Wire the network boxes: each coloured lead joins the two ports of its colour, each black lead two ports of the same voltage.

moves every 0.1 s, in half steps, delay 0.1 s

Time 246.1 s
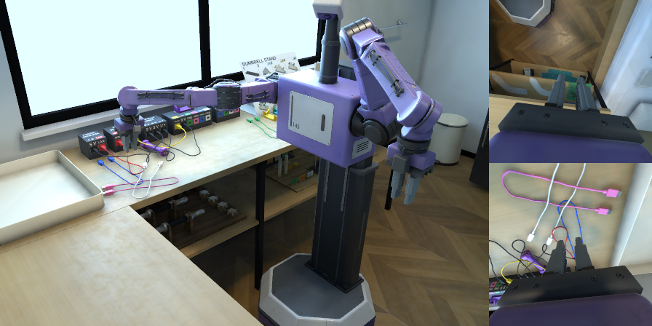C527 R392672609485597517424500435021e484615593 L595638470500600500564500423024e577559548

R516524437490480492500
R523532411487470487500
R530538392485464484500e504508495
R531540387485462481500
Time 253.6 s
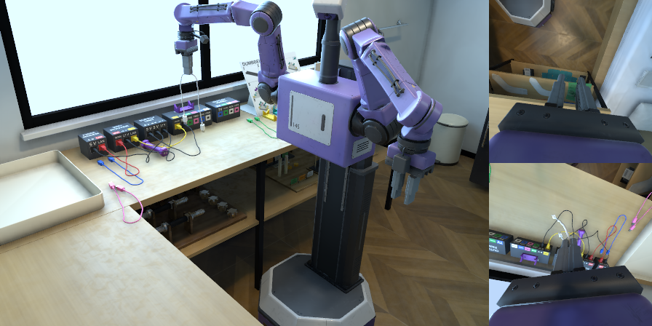C527 R443616669500600499465499406003e516557628 L595638470500600500564500423024e577559548

R568502618502498499500e452516486
R568502618e448514498
R570502617e446510512
R570502617e453502531
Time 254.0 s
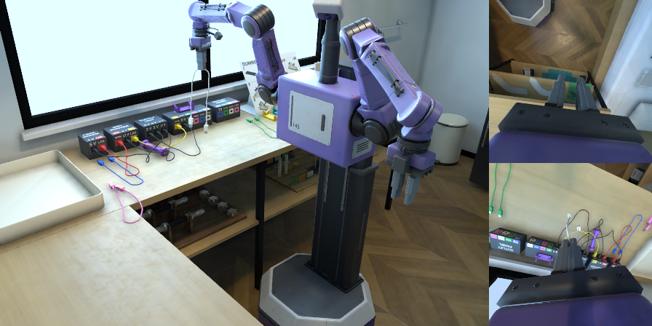C527 R455616690500600498465498406003e509559626 L595638470500600500564500423024e577559548

R571502616504498499500e467494548
R571502619e464496557
R572502618e465498566
R571502619502498499500e452506572
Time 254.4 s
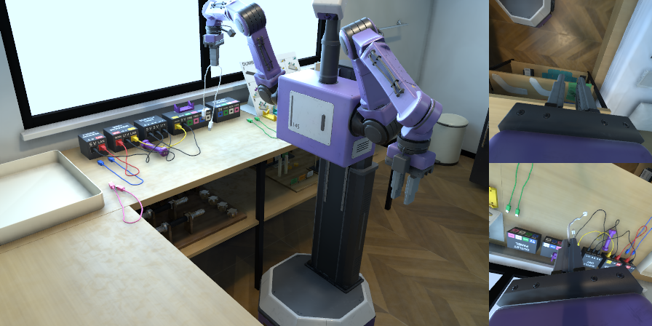C527 R467617710499600499466499406003e503558633 L595638470500600500564500423024e577559548

R560514606e458506571
R543544577e461510554
R522576545e468512531
R508598516e467516515
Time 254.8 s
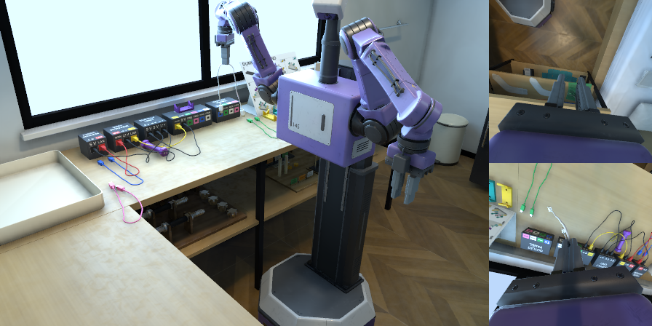C527 R476622727500600498467498406003e496559645 L595638470500600500564500423024e577559548

R496604493e467518500
R487604470e470518484
R478594445e478516462
R470576417e489514436
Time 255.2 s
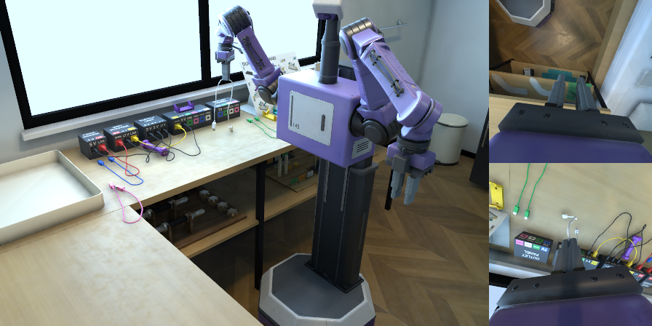C527 R476640725500600499467499406003e490562647 L595638470500600500564500423024e577559548

R463556395e500514416
R459546383e511516407
R457544380e524512413
R457550383e529512421
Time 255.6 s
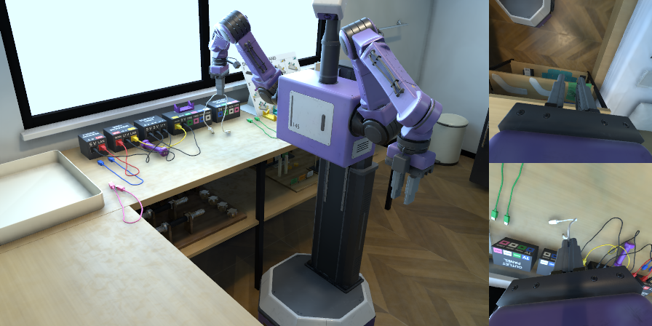C527 R469651707500600500467501406003e489565634 L595638470500600500564500423024e577559548

R458558389e524514431
R461572397e513520444
R466586408e499522458
R470602422e482526476
